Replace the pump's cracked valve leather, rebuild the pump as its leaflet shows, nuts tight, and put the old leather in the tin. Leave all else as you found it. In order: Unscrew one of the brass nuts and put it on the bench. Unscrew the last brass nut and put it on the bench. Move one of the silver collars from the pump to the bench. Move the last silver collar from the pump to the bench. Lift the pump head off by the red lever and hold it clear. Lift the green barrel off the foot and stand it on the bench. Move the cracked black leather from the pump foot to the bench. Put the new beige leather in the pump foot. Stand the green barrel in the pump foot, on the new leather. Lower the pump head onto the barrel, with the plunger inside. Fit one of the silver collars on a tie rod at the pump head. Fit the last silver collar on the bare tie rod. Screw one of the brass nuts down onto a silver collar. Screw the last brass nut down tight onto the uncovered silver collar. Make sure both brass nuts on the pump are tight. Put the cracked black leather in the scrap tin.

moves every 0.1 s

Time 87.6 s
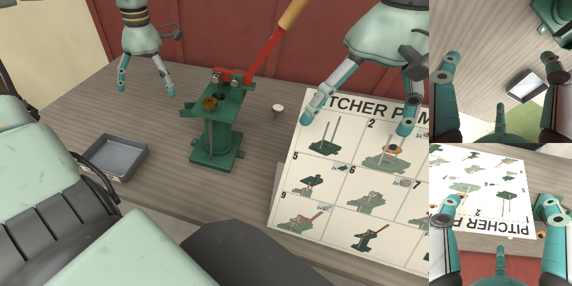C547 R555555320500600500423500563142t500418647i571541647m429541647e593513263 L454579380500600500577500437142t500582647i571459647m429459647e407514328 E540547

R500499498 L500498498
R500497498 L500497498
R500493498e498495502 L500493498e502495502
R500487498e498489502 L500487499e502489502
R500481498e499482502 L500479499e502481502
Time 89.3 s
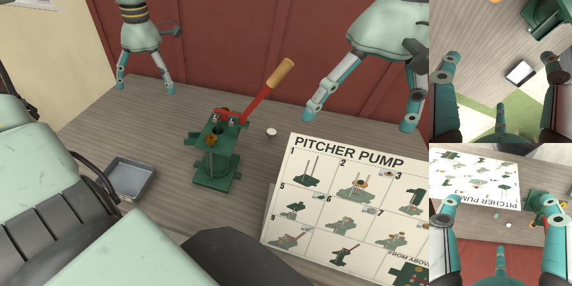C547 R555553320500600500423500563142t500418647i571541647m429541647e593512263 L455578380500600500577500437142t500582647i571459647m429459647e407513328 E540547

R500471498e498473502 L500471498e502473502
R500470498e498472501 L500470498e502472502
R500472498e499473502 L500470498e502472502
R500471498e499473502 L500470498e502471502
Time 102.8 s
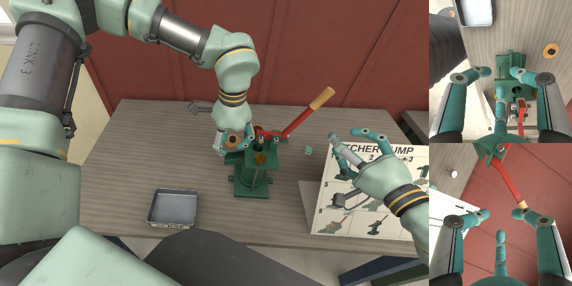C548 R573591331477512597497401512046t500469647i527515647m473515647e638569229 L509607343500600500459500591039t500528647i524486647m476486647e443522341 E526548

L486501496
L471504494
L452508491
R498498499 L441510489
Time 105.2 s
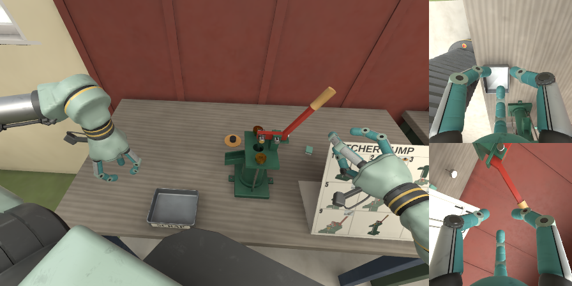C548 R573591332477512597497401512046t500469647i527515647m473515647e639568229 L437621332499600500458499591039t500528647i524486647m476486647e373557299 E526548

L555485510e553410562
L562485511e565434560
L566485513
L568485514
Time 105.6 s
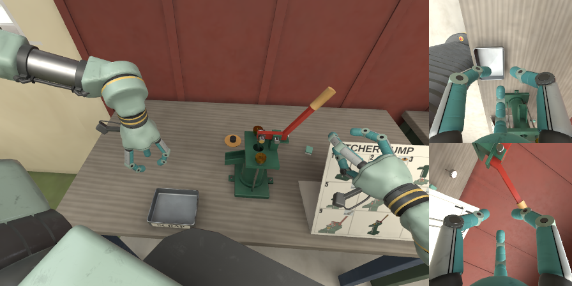C548 R573591331477512597497401512046t500469647i527515647m473515647e639569230 L457616337499600500458499591039t500528647i524486647m476486647e392531320 E526548

L568485515
L568485514
L568485513
L567486511
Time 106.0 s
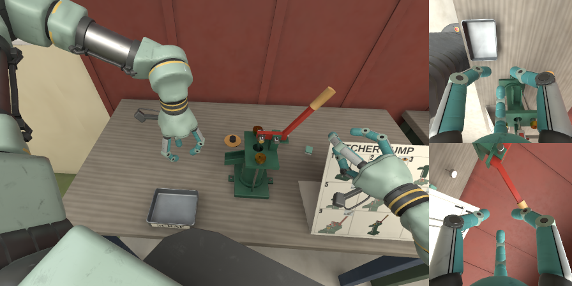C548 R573591331477512597497401512046t500469647i527515647m473515647e638569229 L479612342499600500458499591039t500528647i524486647m476486647e415522332 E526548

L567486509e564493521
L565487505
L562488501
L551491498e548501509
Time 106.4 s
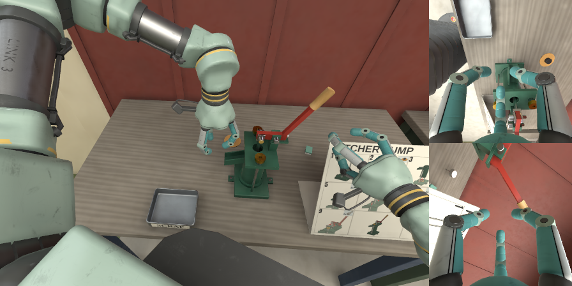C548 R573591331477512597497401512046t500469647i527515647m473515647e638569229 L501608344499600500458500591039t500528647i524486647m476486647e436519339 E526548

L537494497e531512509
L521496498e515516508
L509497499e506514506
hold
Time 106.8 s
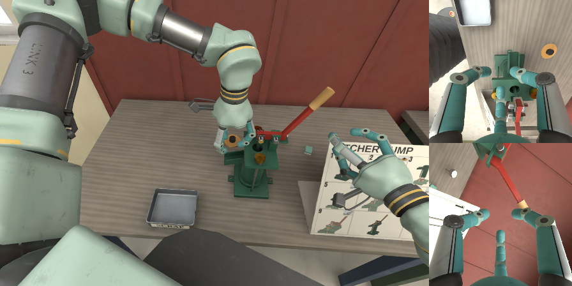C548 R573591331477512597497401512046t500469647i527515647m473515647e638569229 L509607344499600500458500591039t500528647i524486647m476486647e443522341 E526548

hold
hold
hold
L487499499
L472499500
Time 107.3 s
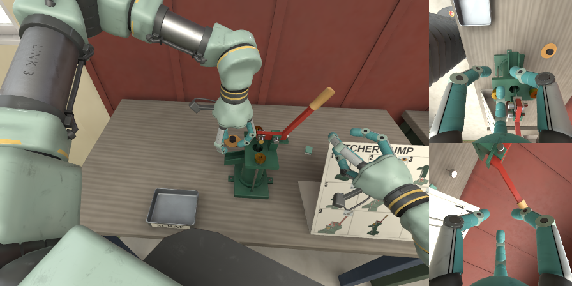C548 R573591331477512597497401512046t500469647i527515647m473515647e638569229 L509607344500600500458500591039t500528647i524486647m476486647e443523341 E526548

L453499500
L441499501
L435499501e443497483
L433499501e441496478
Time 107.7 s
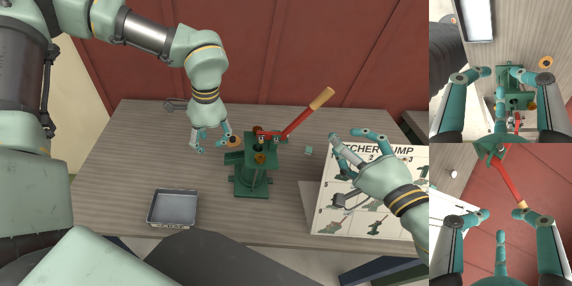C548 R573591331477512597497401512046t500469647i527515647m473515647e638569229 L491607345500600500458500591039t500528647i524486647m476486647e426522337 E526548

L434499500e445493474
L434499500e446499472
L434498500
L434499501
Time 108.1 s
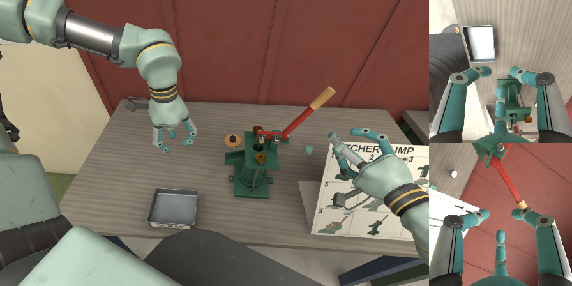C548 R573591331477512597497401512046t500469647i527515647m473515647e639569229 L469607345501600500458500591039t500528647i524486647m476486647e405521327 E526548

L436499501
L440499501
L451499500
L464498500
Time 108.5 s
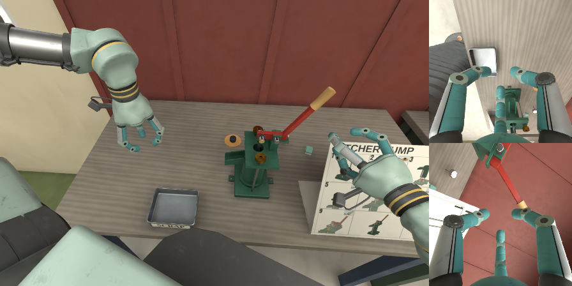C548 R573590331477512597497401512046t500469647i527515647m473515647e639569229 L449607345501600500458500591039t500528647i524486647m476486647e388529315 E526548

L480498499
L491498500
hold
hold
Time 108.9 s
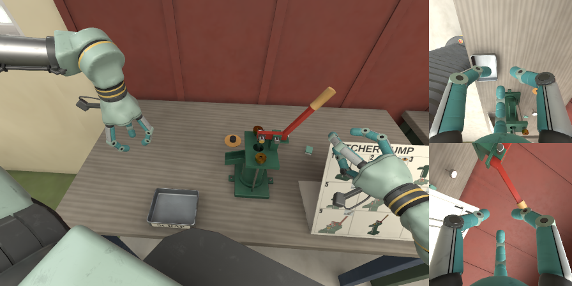C548 R573591331477512597497401512046t500469647i527515647m473515647e639569229 L444607346501600500458500591039t500528647i524486647m476486647e384531311 E526548

hold
hold
hold
L500498498
L501498497
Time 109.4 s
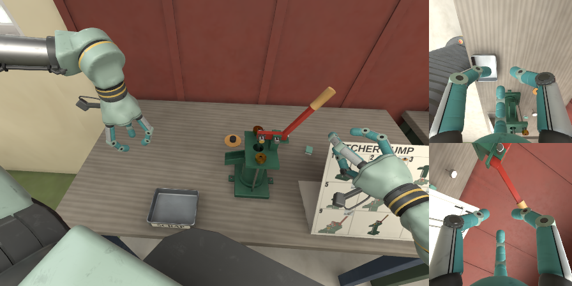C548 R573591331477512597497401512046t500469647i527515647m473515647e639569229 L444607346500600500458500591039t500528647i524486647m476486647e384531311 E526548

hold
hold
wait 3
L499498499
L497498499500499500500
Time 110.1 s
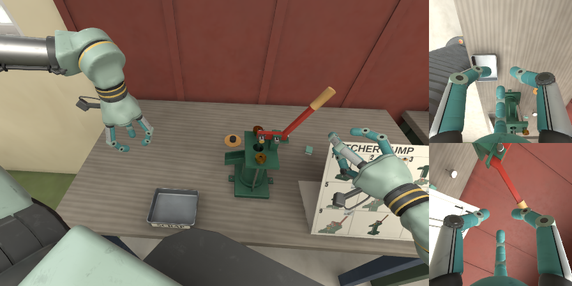C548 R573591331477512597497401512046t500469647i527515647m473515647e639569229 L444607345500600500458500591039t500528647i524486647m476486647e384531311 E526548

L495498499500498500500
L493498498
L491498498501497500500
L490498497501496500500e495502494
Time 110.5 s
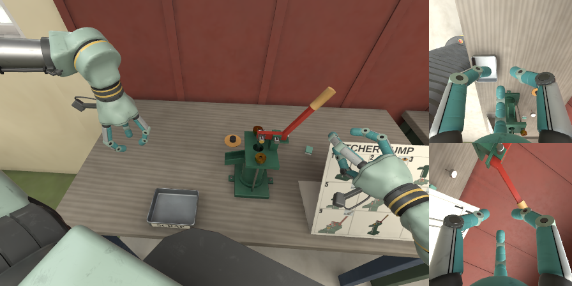C548 R573591331477512597497401512046t500469647i527515647m473515647e639569229 L441607345500600500455500589039t500528647i524486647m476486647e382533310 E526548

L488498497501495500500e494500492
L487499497500495500500
L487500497500495500500e493505492
L487500496500495500500e492506491
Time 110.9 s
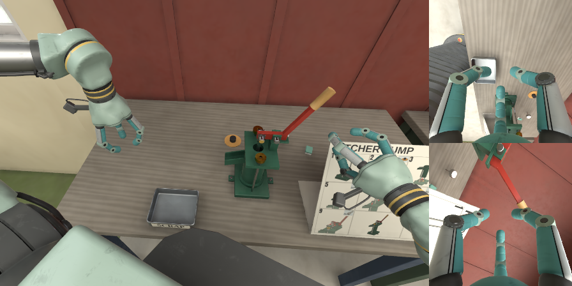C548 R573591331477512597497401512046t500469647i527515647m473515647e639569229 L437607345500600501450500587039t500528647i524486647m476486647e379535307 E526548

L487501495500495499500e492507490
L488502494500495499500e491510490
L489503494499495498500e492512491
L491505493499495498500
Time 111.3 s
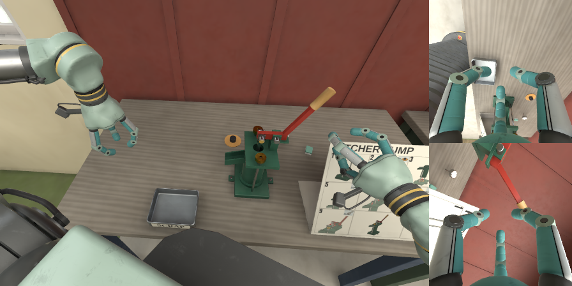C548 R573591331477512597497401512046t500469647i527515647m473515647e639569229 L433608343502600500445501583039t500528647i524486647m476486647e376539303 E526548

L494506493499495498500
L497507492498496497500e495517495
L499507493498497497500e495520496
L502508493498498497500e496523498
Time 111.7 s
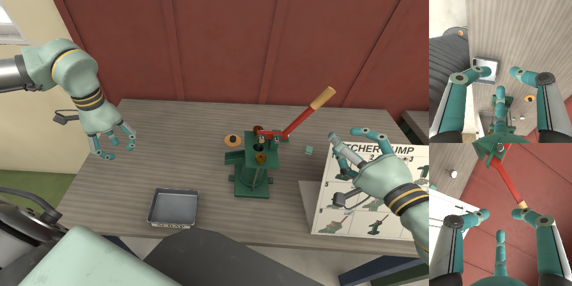C548 R573591331477512597497401512046t500469647i527515647m473515647e639569229 L433611342506600498441505581039t500528647i524486647m476486647e374544300 E526548

L505508494498498497500e499524502
L509508494498499497500e501525505
L511508495498500497500e503526507
Re501500501 L514507496499501498500e505526509
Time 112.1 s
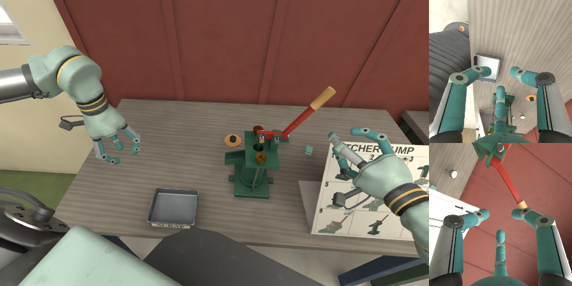C548 R573591331477512597497401512046t500469647i527515647m473515647e639569229 L436614341509599496441509580039t500528647i524486647m476486647e374550301 E526548

L516506497499502498500e506525511
L518504498499503498500e509521515
L520503499499504499500e510517517
L520501500500505500500e512513518
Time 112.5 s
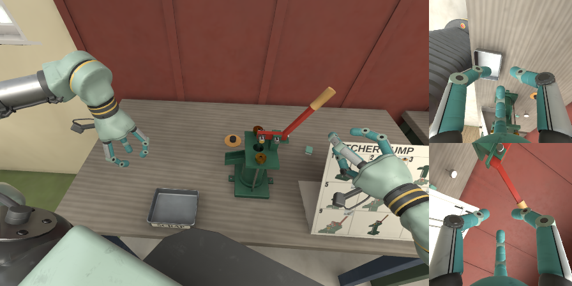C548 R573591331477512597497401512046t500469647i527515647m473515647e639569229 L442616340511599494444511582039t500528647i524486647m476486647e376557305 E526548

L520499500500505500500e514511519
L519498501501505501500e513509518
L518497501501505501500e515506519
L517495502501505502500e516502520
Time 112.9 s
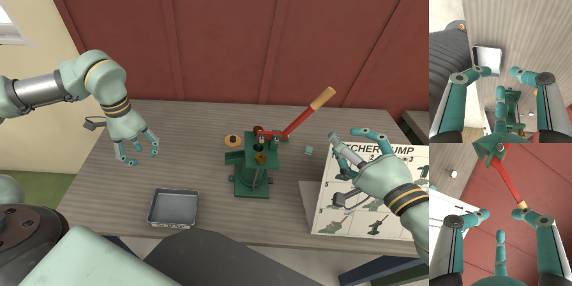C548 R573591331477512597497401512046t500469647i527515647m473515647e639568229 L448616341510599494449510585039t500528647i524486647m476486647e380560310 E526548

L515494502501505502500e515501518
L514493503502505503500e515498518
L512493503502505503500e513495516
L511493503503504503500e513493515
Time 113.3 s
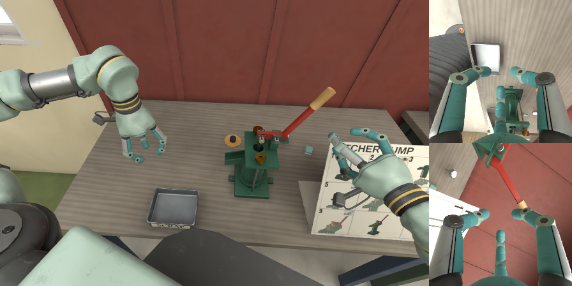C548 R573591331477512597497401512046t500469647i527515647m473515647e639569229 L452614342507600495453507588039t500528647i524486647m476486647e384559316 E526548

L509493503503503503500e512495513
L508492502503503503500e511494512
L506493502502503503500e511495511
L505494502502503503500e509493510
